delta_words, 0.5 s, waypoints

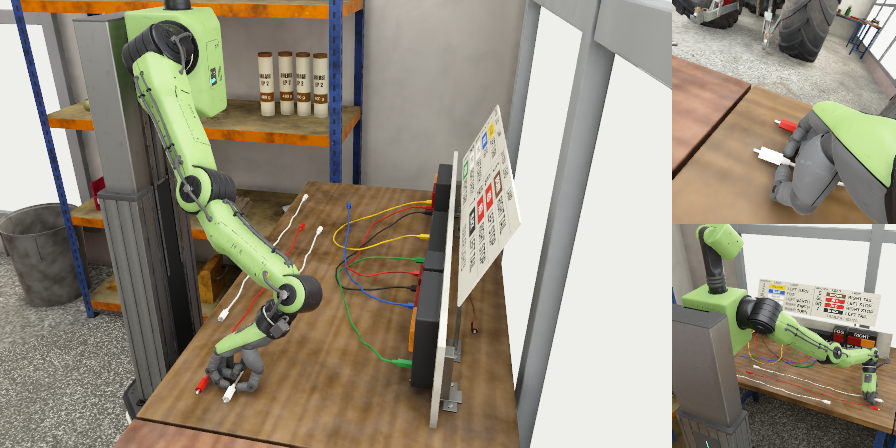R -185 702 751, -8 95 -29, -97 0 26, 4, tips 18 33 106, 18 61 107, 7 44 74, -10 40 66. Base. Camera 697, 0 44 90, 100 0 0

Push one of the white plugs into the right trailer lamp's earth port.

R left 1 down 2 tipaway 0 close 4t501509497i501492497m500500494r500500495 B500500501
